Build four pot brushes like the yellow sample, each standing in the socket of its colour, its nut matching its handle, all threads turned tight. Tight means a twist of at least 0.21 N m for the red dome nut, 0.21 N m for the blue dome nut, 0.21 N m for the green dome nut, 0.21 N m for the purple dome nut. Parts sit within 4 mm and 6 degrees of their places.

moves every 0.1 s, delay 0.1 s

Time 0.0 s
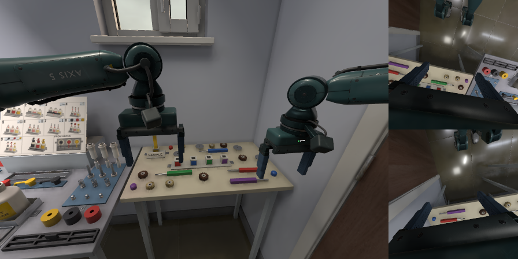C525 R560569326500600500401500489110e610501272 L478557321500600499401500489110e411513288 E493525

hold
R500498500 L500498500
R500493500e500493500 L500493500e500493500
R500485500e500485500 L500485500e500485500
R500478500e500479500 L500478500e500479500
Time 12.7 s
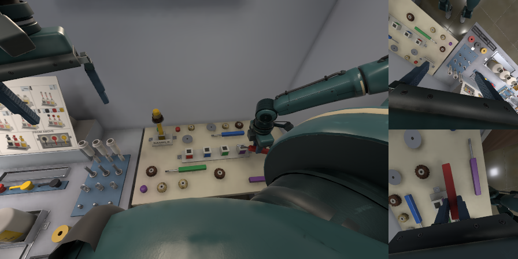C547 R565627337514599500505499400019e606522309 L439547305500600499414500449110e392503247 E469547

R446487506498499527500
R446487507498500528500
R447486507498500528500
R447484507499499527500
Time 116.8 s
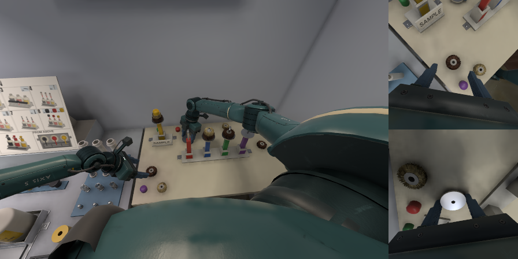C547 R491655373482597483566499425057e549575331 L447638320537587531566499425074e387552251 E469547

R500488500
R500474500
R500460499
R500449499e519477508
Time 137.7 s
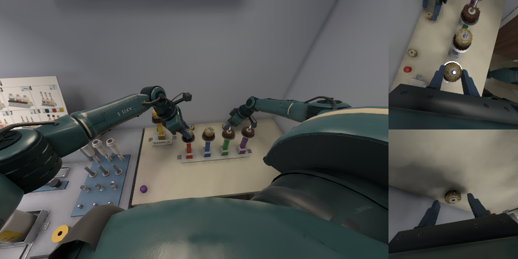C547 R548652396459588523449499414066e589566320 L496612346548587508519499402039e429550279 E469547

hold
hold
hold
R500500500500500500461 L500500500500500500515
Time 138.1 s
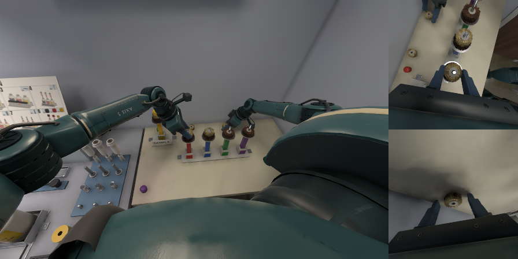C547 R547654397459588524449500414066e587568321 L496612346548587508519499402039e429550279 E469547

hold
hold
hold
hold
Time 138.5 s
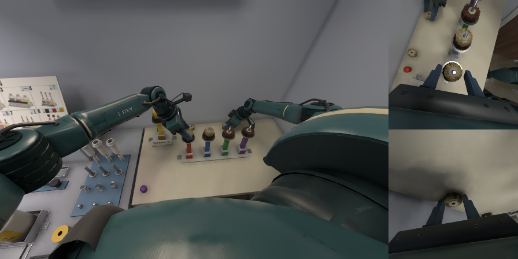C547 R547654397459588524449500414041e587568321 L496612346548587508519499402054e429550279 E469547

hold
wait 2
R500496500 L500495500
R500489499 L499489499
R501475497500498500500e513481500 L493478497
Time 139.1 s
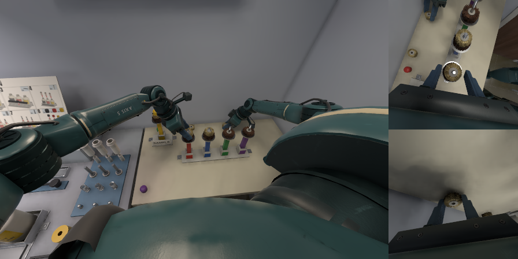C547 R547653397459588524449500414040e587568321 L496610346548587508519499402054e429550279 E469547

R502463493500494500500 L486469493500500501500
R504457484500484500500 L473471488499500504500
R504459476500474500500 L461481482498500507500
R506462472499469500500 L453490479498501509500
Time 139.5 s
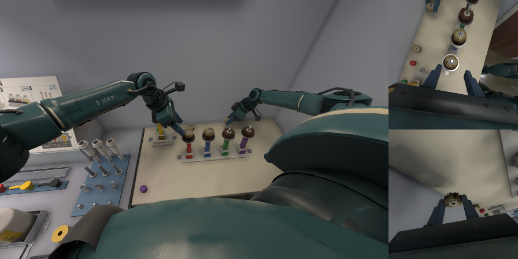C547 R548638392456588517463500407040e594558319 L487599342544589508519499402054e421543277 E469547

R506465470499466500500 L450494478498501510500
R507467469499465501500 L449496477497500511500e471480484
R507467469500465501500 L448496477497500511500
R509467470500465500500 L448496477497500511500
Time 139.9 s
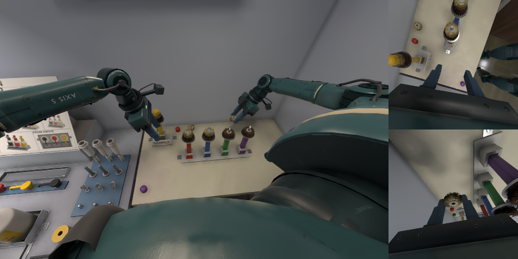C547 R551623380453588494511499401040e600552316 L466597333530595505519499402054e407535270 E469547

R509468469499465500500 L448496477497500511500
R509467470499466500500 L450495477497500511500
R510467469499466500500 L450495477497500511500
R510465469500466500500 L449496477497500511500
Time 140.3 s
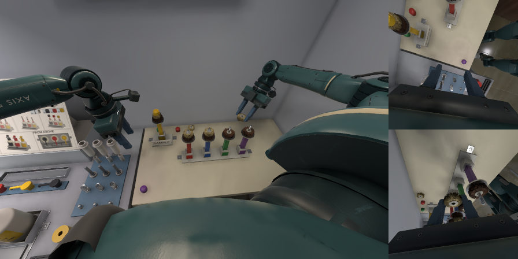C547 R554609367462588472558499418040e603547314 L444595323515599502519499402054e395529261 E469547

R511467469500469500500 L449496478498500510500
R509476473499478500500 L452496478498500508500e481488473
R507489478499487500500 L457497480499501505500
R505504486 L470501486
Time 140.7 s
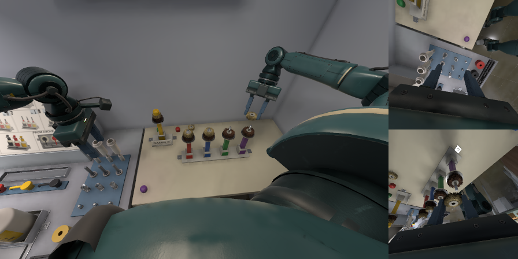C547 R558597355475588460584499445040e606542311 L423593314502600500519500402054e387524251 E469547

R502513493499498500500 L483504492
R500514498 L493504497
R500508500
hold
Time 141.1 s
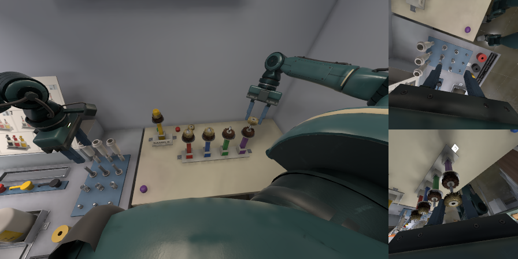C547 R559601352476587458586499449040e607541309 L416594311501600500518500402054e382524245 E469547

R500501500
hold
hold
hold
R500501500
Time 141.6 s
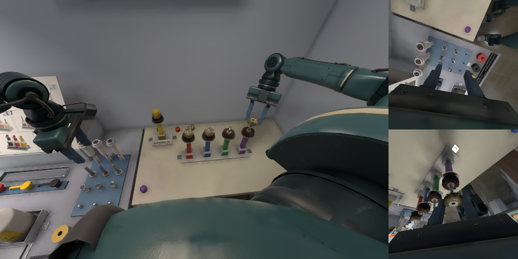C547 R559601352476588458586499448040e607541309 L416594311501600500518500402054e382524245 E469547

R500503500
R500506500
R500507500
R500507500
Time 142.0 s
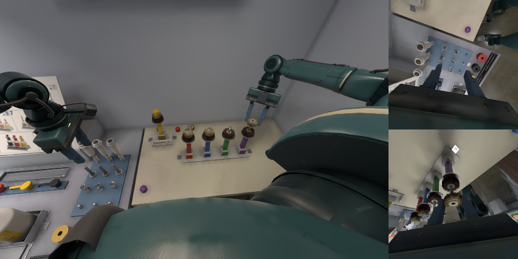C547 R559603352476587458586499448040e607542309 L416594311501600500518500402054e382524245 E469547

R500507500
R500505500
hold
hold
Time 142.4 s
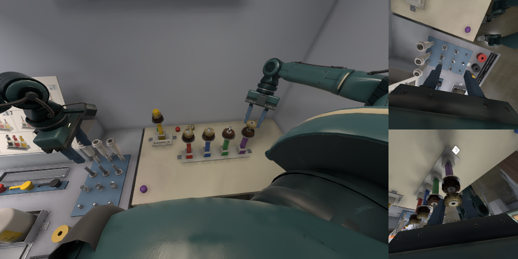C547 R559605352476588458586499448040e607542310 L416594311501600500518500402054e382524245 E469547

hold
R500503500
R500508500
R499512500
R500514501
